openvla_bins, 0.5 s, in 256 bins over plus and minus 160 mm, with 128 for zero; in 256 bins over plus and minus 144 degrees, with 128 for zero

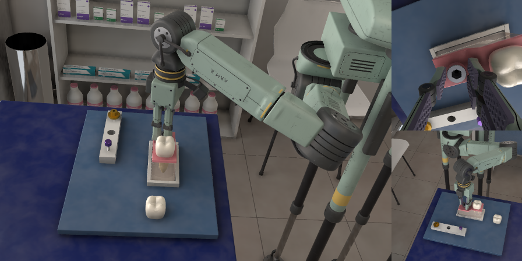R -70 -1 1003, -11 78 62, -26 58 -77, 30. Camera 725, 11 -78 -62

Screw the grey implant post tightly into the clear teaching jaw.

128 126 127 130 113 116 70
